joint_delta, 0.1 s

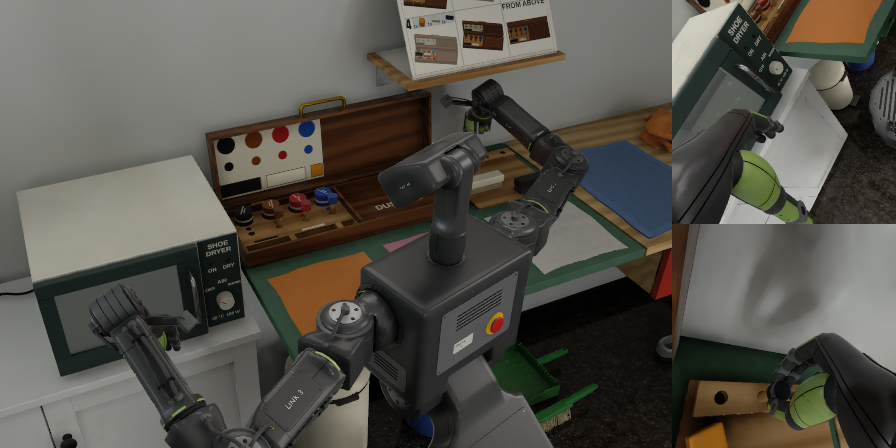R joints 91 76 -75 72 -117 76 -143, 502 -623 79, 0 -1 -100, 74 -67 0, 16, tips 16 29 125, 24 59 125, 6 60 126, -10 40 60, -21 40 55. L joints 91 114 -63 110 123 -93 -42, 235 472 123, -6 6 -100, -70 71 9, 96, tips 15 12 123, 21 -106 124, 4 -106 125, -13 -107 122, -28 -104 102. Torso joints 280. Base. Camera -673 814 1056, 64 -52 -57, -63 -78 0

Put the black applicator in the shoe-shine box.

R502501501503500503501486t501512497i499495499m499493497r500501497l500500498 B500500500
